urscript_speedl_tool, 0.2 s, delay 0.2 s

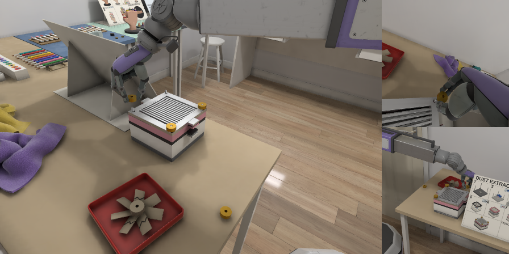R -147 307 561, 0 100 0, -94 0 -34, 18, tips 14 28 122, 23 62 122, 7 61 123, -7 29 64, -17 31 56. Base. Camera 1216, 3 58 81, 100 -5 0

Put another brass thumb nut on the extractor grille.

speedl(in_tool([0.000, 0.000, 0.033, 0.00, 0.00, 0.00]), a=5)
rq_move(248)
set_thumb([0.000, 0.000, 0.000])
set_index([0.000, 0.000, 0.000])
set_middle([0.000, 0.000, 0.000])
set_ring([0.000, 0.000, 0.000])
set_little([0.000, 0.000, 0.000])
set_base([0.000, 0.000, 0.00])
